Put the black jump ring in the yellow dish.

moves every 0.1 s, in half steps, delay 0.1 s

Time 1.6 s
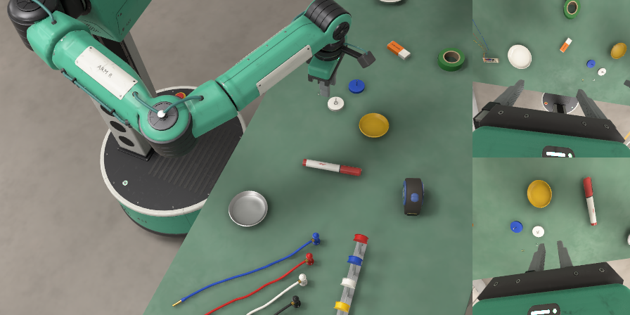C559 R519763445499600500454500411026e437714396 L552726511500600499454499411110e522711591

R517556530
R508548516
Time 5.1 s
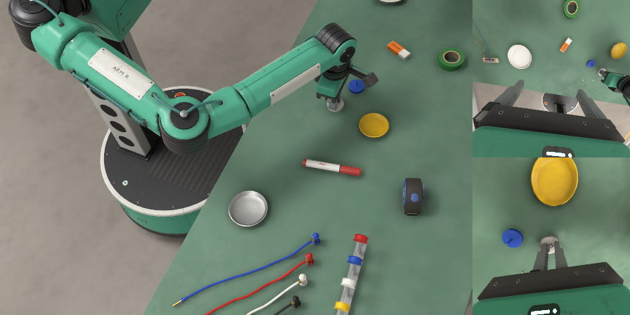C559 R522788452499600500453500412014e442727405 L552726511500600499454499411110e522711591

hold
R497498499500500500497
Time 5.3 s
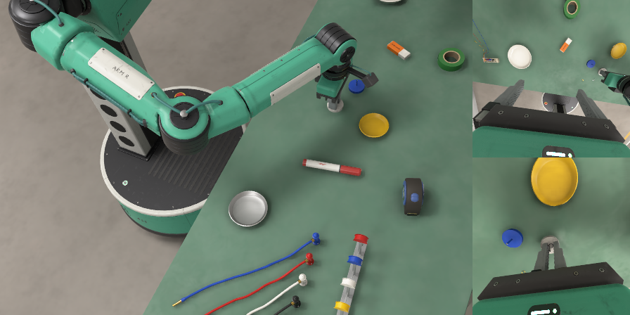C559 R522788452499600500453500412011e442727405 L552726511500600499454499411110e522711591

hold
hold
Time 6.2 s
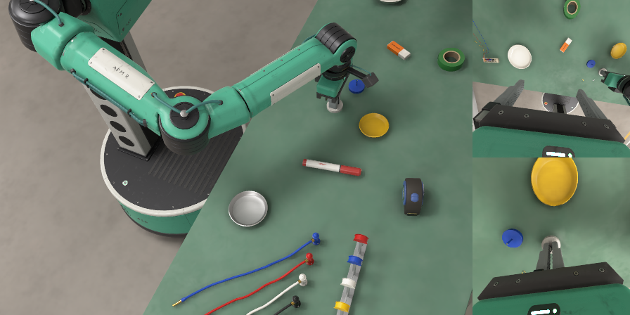C559 R522788452499600500453500412006e442727405 L552726511500600499454499411110e522711591

R497492499
R497494499
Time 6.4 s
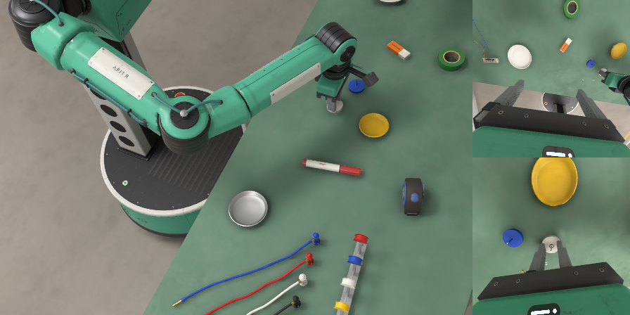C559 R522788452499600500453500411024e442727405 L552726511500600499454499411110e522711591

hold
hold
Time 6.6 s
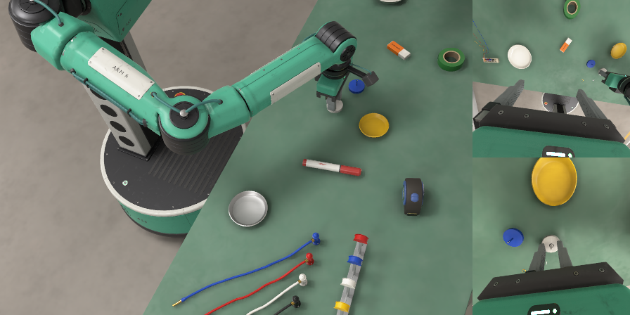C559 R522787452499600500453500412025e442727405 L552726511500600499454499411110e522711591

hold
R495500496
R494502494502498499500
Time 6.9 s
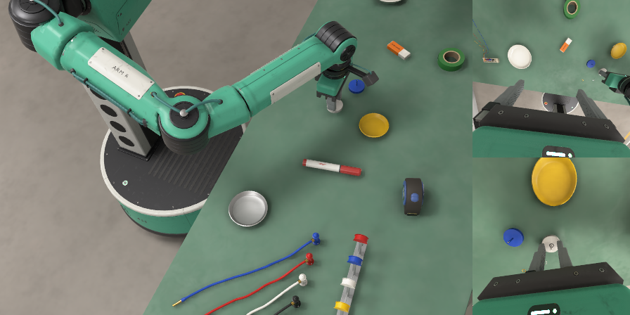C559 R522787452499600500453500412025e442727405 L552726511500600499454499411110e522711591

R494504494
R496504498
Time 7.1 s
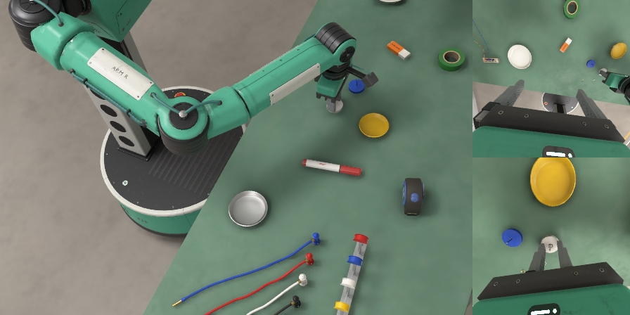C559 R522787452499600500454500411025e441727404 L552726511500600499454499411110e522711591

hold
hold
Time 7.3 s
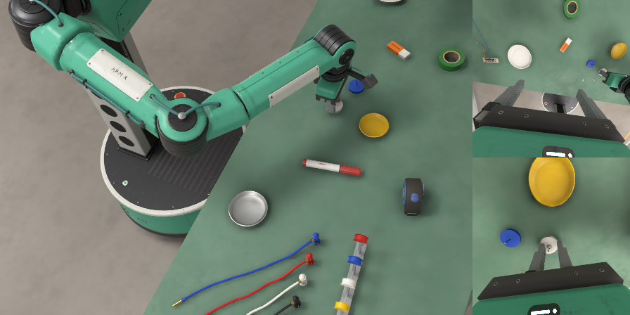C559 R521788451499600501454500411025e441727404 L552726511500600499454499411110e522711591

hold
R497498499499500498497
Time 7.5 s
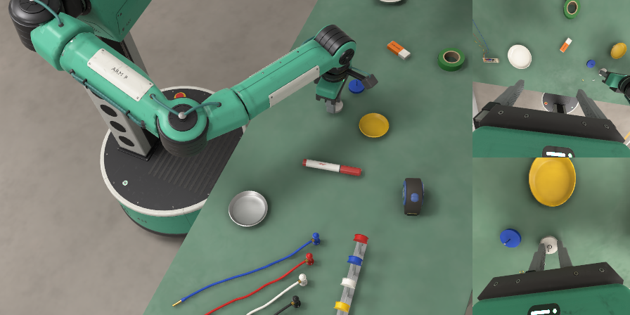C559 R521788451499600501454500411025e441727404 L552726511500600499454499411110e522711591

hold
R497498499500500500497
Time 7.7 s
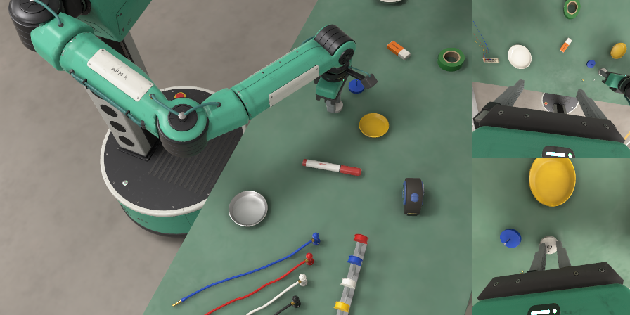C559 R521788451500600501454500411022e441727404 L552726511500600499454499411110e522711591

hold
R498498501500500500497
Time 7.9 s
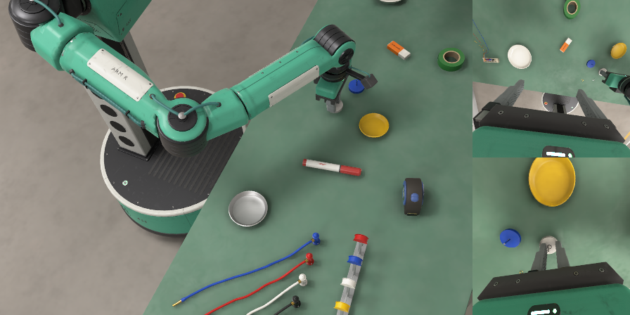C559 R521788451500600500454500411019e441727404 L552726511500600499454499411110e522711591

hold
R497498499500500500497
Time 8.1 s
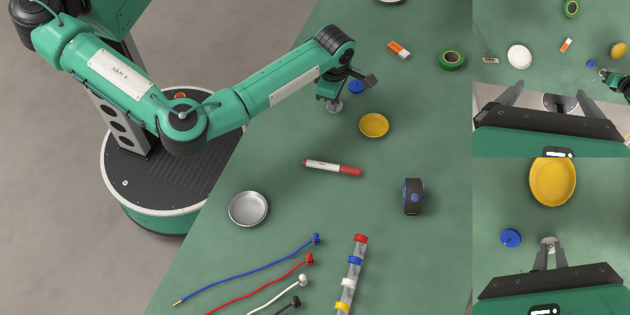C559 R522788451500600500454500411016e441727404 L552726511500600499454499411110e522711591

hold
R497498499500500500497
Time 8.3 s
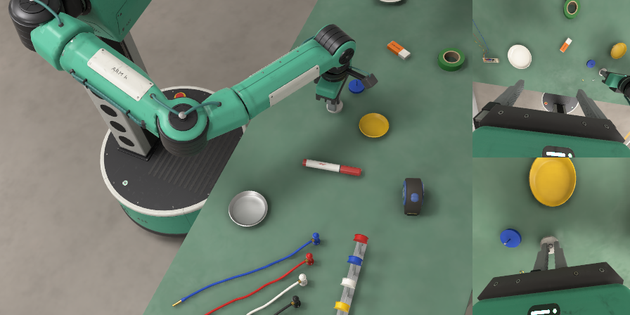C559 R522788452499600500454500411013e441727404 L552726511500600499454499411110e522711591

hold
R497498499502500499497
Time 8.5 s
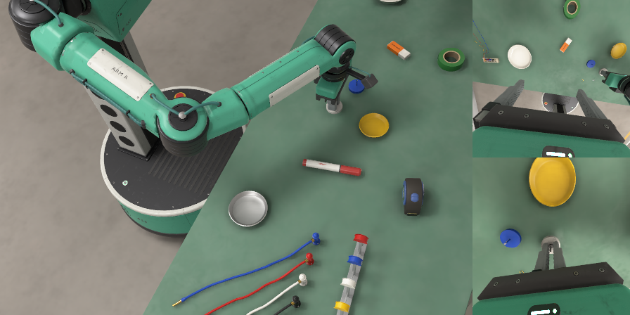C559 R522788451499600500454500411010e441727404 L552726511500600499454499411110e522711591

hold
hold
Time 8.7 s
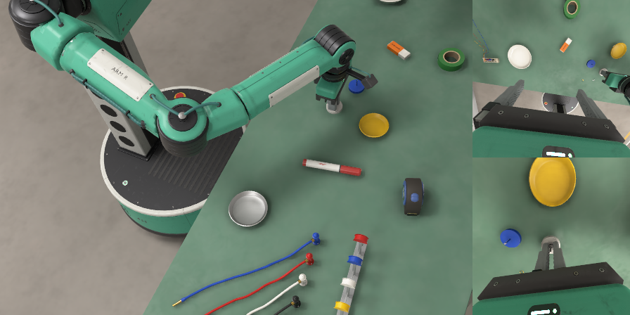C559 R521788451500600501454501411009e441727404 L552726511500600499454499411110e522711591

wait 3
R498494501
R499488503
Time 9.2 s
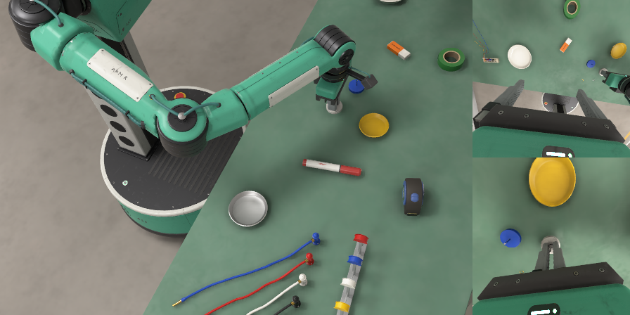C559 R521788451500600501454501411009e441728404 L552726511500600499454499411110e522711591

R498482501
R496476500
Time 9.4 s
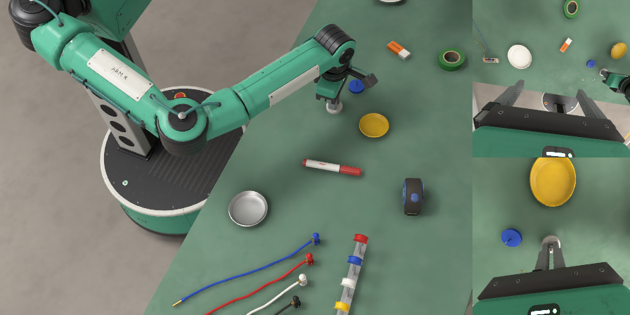C559 R522787452500600501454501411009e441727404 L552726511500600499454499411110e522711591

R497470499
R501468497
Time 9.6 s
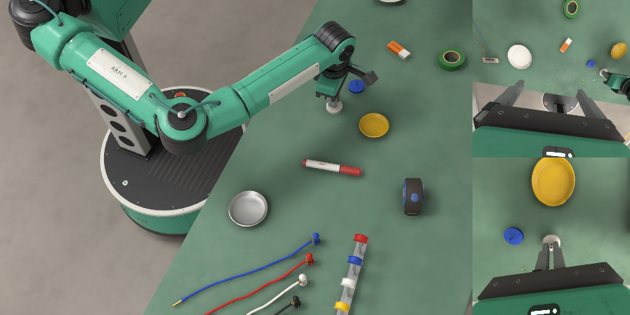C559 R522785452500600501454501411009e441726403 L552726511500600499454499411110e522711591

R511470491
R523472480
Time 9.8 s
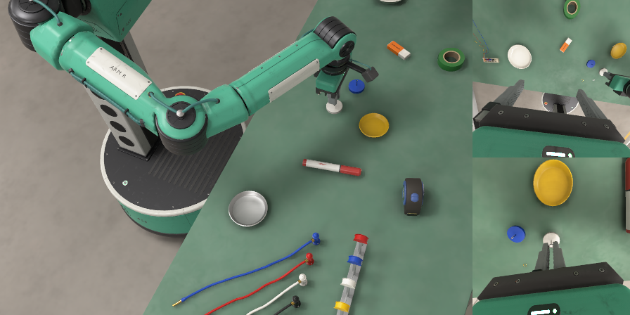C559 R522782452500600501454501411009e441724403 L552726511500600499454499411110e522711591

R540480465498502501500
R552490455
